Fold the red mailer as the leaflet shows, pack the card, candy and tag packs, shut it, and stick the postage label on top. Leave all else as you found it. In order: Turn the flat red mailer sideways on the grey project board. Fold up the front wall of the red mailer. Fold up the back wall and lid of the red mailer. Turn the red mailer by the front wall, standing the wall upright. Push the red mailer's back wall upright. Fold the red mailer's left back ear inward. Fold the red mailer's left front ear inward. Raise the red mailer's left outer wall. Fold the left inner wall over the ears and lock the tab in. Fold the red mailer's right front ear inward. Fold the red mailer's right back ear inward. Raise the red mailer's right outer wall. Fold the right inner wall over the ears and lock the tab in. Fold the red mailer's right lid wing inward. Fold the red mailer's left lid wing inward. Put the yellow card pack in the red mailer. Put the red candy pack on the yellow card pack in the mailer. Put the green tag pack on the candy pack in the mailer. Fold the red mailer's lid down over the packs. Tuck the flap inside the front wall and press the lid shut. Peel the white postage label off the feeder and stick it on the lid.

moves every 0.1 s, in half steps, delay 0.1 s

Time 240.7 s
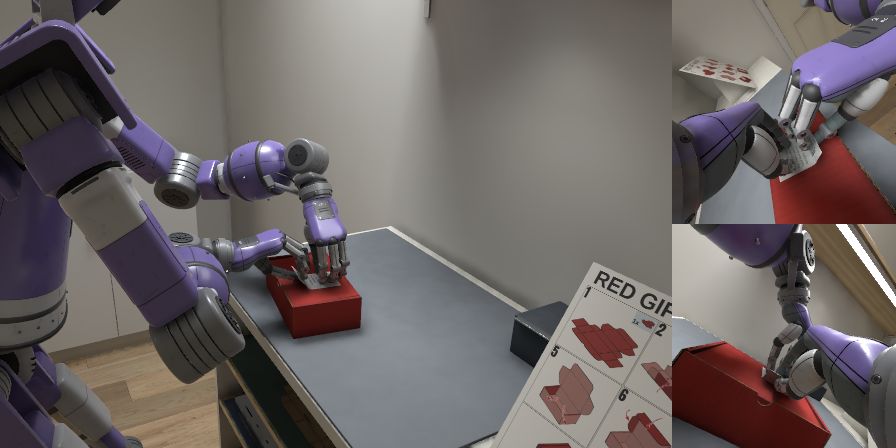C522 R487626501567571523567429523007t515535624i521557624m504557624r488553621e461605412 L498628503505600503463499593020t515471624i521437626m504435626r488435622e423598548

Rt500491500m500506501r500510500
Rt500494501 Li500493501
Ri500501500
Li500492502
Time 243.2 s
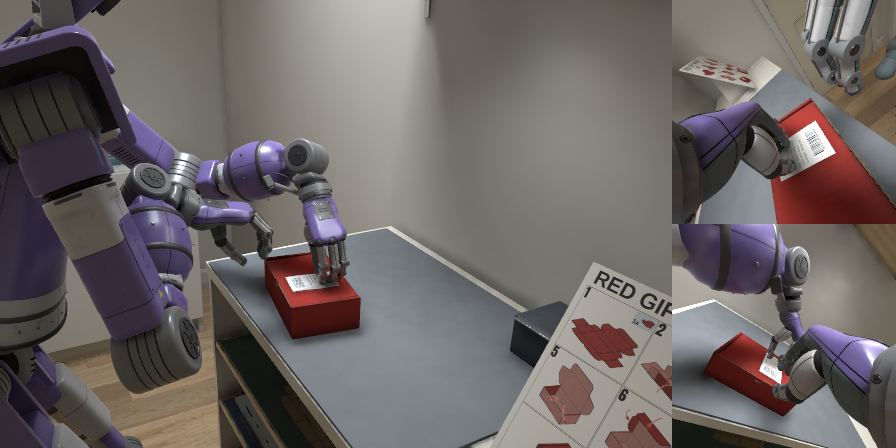C522 R466614494537592513587461530021t515528624i521565625m504565625r488565621e446613416 L498628503505600503463499593020t515471624i521435626m504436626r488435622e423598548

R489500496503500490500t500490500i500510500m500511500r500510500e479506488 L496490500
R487502495504500489500t500485500i500515500m500515500r500513501e470508483 L472488489498500499500i501497500
R485502494504500489500t500483500i500517500m500517500r500515501e470506483 L450494483495500497500i500503499
R484502496503500490500t500485500i500514500m500514500r500515500e472504484 L460508489i500504498
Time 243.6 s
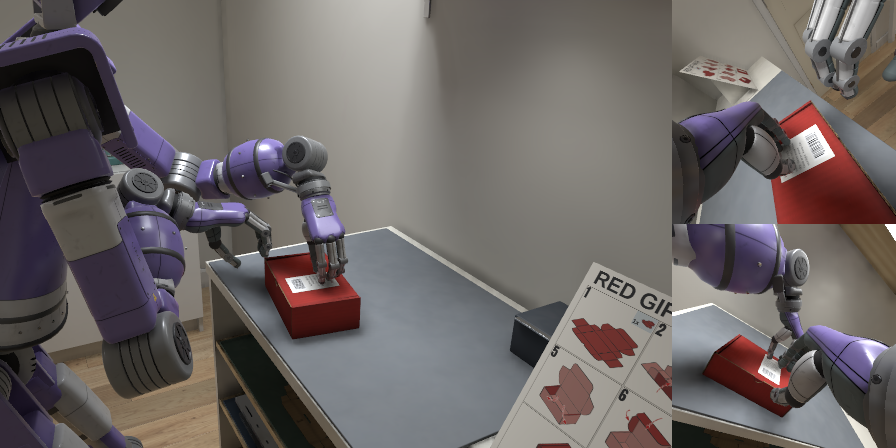C522 R465614494542590514585456529041t515519624i521575625m504575625r488575621e443614414 L496626502505600503463499593022t515471624i521431627m504435626r488435622e422599549

R484502496503500490500e472504484 L484516496
R487502495504500489500 L498516499497500501500
R487502495504500489500 L501512498
R485502494503500490500 L500506500
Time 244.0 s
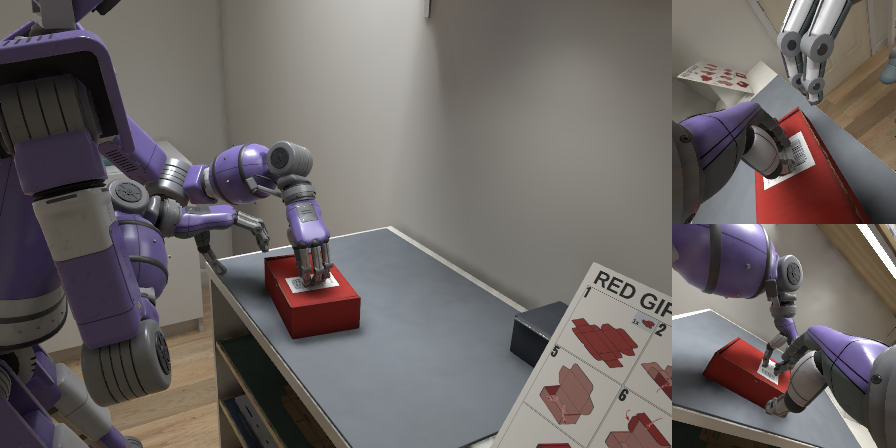C522 R462614493549586517581449528069t515505624i521589625m504589625r488590622e438615411 L491628501506600500463502593021t515471624i521435625m504435626r488435622e417601549

R487502495503500490500 L500504500
R492502498 L500494500
L497484498
R500500500 L479486493
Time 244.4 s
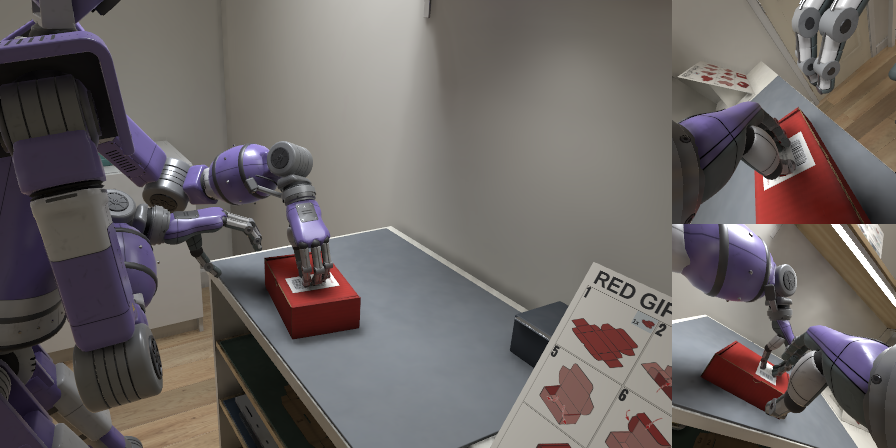C522 R459614492554582519578443526070t515504624i521589625m504589625r488590621e436615408 L491627501505600500463502593020t515471624i521435625m504435626r488435622e417601550

L463496488
L469508489
L487516495
L500516500
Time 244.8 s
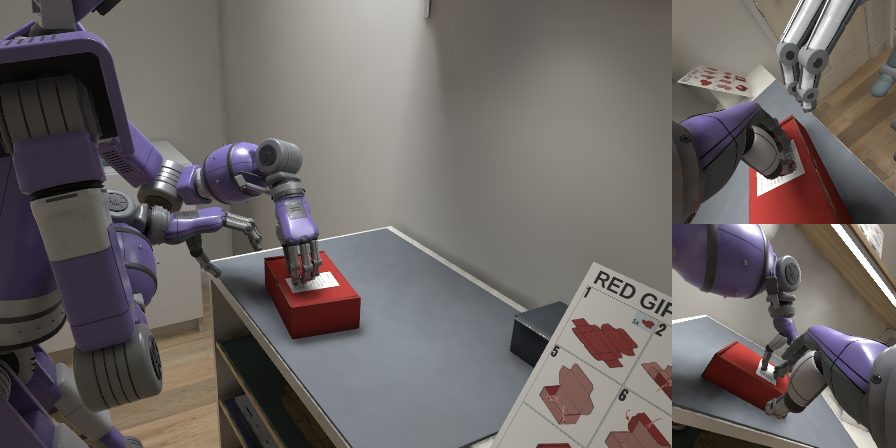C522 R459614492554582519578443526070t515504624i521589625m504589625r488590621e436615408 L485626499506600500463502593020t515471624i521435625m504435626r488435622e413603550

L502512501
hold
hold
hold
L501484503t500504500i500497500m500497499r500496500
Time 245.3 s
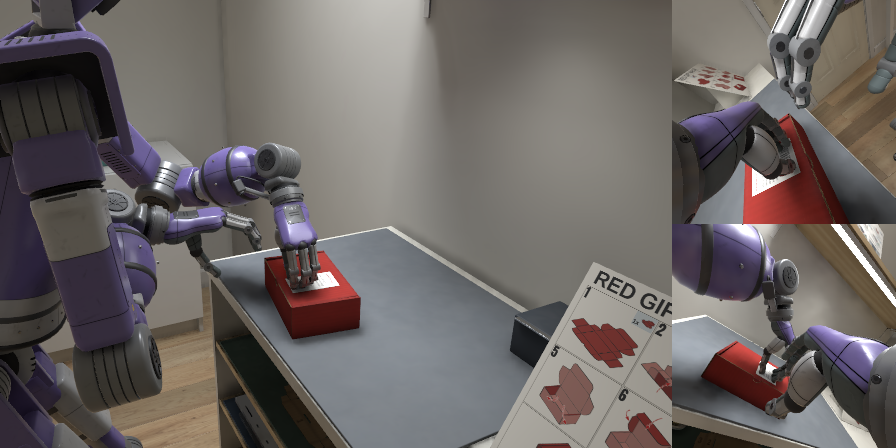C522 R459614492554582519578443526070t515504624i521589625m504589625r488590621e436615408 L485628499506600500463502593020t515471624i521435625m504435626r488435622e412603550

L500462509500498500500t500511500i500491500m500491499r500491500
L498452536500496500500t500515500i500486500m500486500r500489500
L492460567501494503500t500516500i500484500m500483500r500487500
L490468591501492503500t500516500i500484500m500484500r500485500e476482542
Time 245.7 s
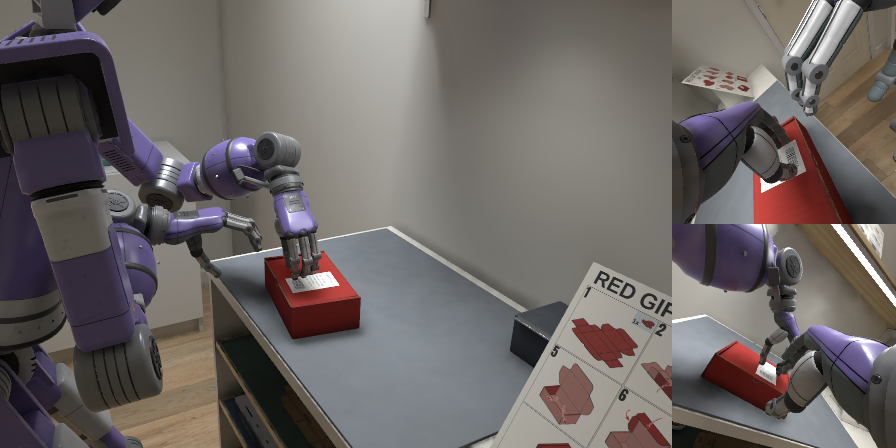C522 R459614492554582519578443526070t515504624i521589625m504589625r488590621e436615408 L485622502505600500462502592039t515480624i521426625m504427625r488427622e413601553

L489476602498490503500r500487499
L487478605498490503500
L488478603500490504500
L488478606501490503500r500499500
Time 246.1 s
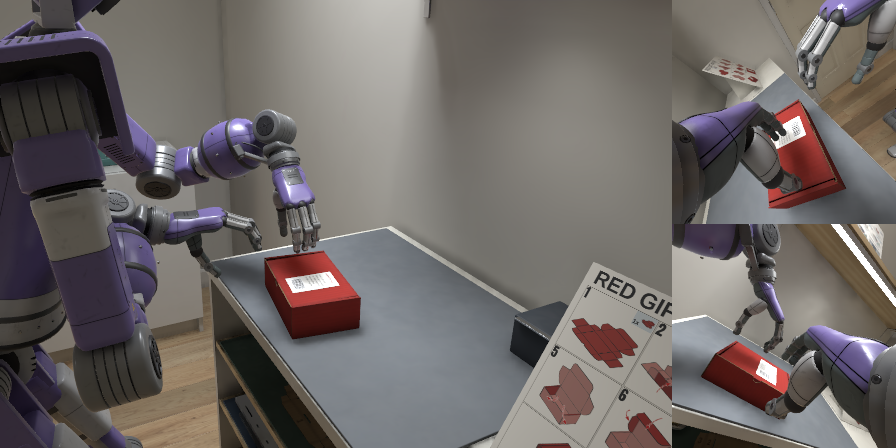C522 R459614492554582519578443526070t515504624i521589625m504589625r488590621e436615408 L482616522503600500455502589069t515496624i521411625m504411625r488411621e408597562

L489478604501490503500
L488478603500490504500
L488478599500492504500t500499500
L493488561501496503500
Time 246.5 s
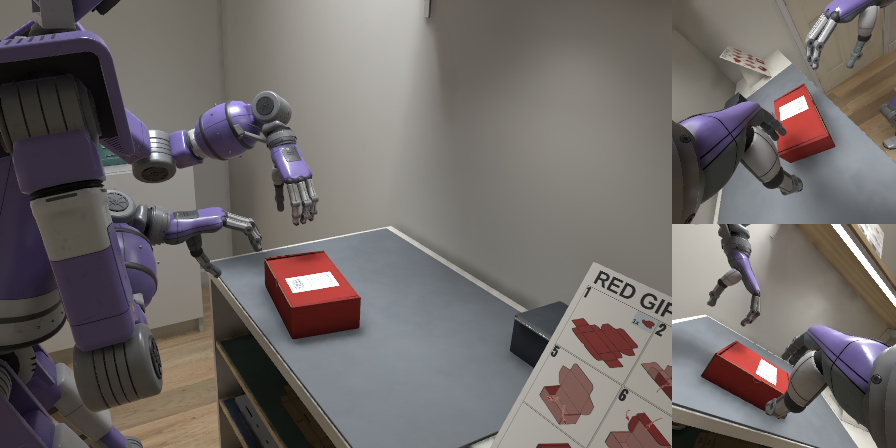C522 R459614492554582519578443526070t515504624i521589625m504589625r488590621e436615408 L479611548501600500448501585071t515496624i521411625m504411625r488410621e401589573

hold
hold
hold
hold
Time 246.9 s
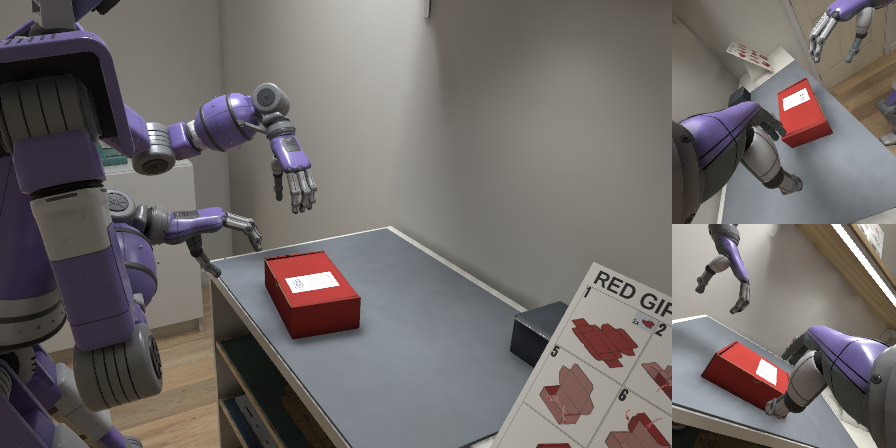C522 R459614492554582519578443526070t515504624i521589625m504589625r488590621e436615408 L479610553500600500447500585070t515496624i521411625m504411625r488410621e401588573

hold
hold
hold
hold
